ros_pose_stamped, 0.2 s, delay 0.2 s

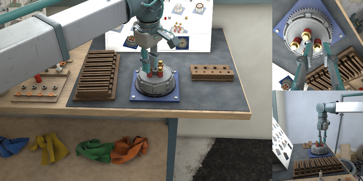R 643 -489 102, 1 0 -100, -79 62 -1, 20. Base. Camera -12 -528 581, 74 10 -66, 9 -99 -5
pose: {position: {x: 0.6430, y: -0.4893, z: 0.1024}, orientation: {x: -0.437, y: 0.899, z: -0.003, w: 0.002}}
gripper: {position: 0.0201}
base: {forward: 0.0000, left: 0.0000, turn_left: 0.000}

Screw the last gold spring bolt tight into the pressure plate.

pose: {position: {x: 0.6429, y: -0.4893, z: 0.1024}, orientation: {x: -0.833, y: 0.554, z: -0.001, w: 0.003}}
base: {forward: -0.0001, left: 0.0000, turn_left: 0.000}
